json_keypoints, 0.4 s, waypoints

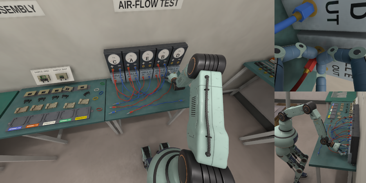R 665 -238 49, 91 -16 -38, 20 -63 75, 4, tips 0 -14 132, 2 1 124, -11 8 131. Base. Head -10 54. Camera 45 198 693, 58 -10 -81, -17 -98 0
{"arm": {"points": [555.4, -219.0, 95.0, 662.2, -230.8, 40.1, 667.0, -246.0, 58.1], "thumb": [0.0, -14.2, 131.7], "index": [2.4, 1.0, 123.6], "middle": [-10.5, 8.1, 131.0]}, "base": [0.0, 0.0, 0.000], "head": [-0.175, 0.943]}

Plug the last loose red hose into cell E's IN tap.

{"arm": {"points": [556.3, -219.8, 93.7, 660.6, -224.1, 29.9, 670.3, -254.5, 65.7], "thumb": [0.0, -21.4, 132.7], "index": [20.5, 11.5, 133.5], "middle": [-18.8, 10.6, 132.4]}, "head": [-0.177, 0.940]}
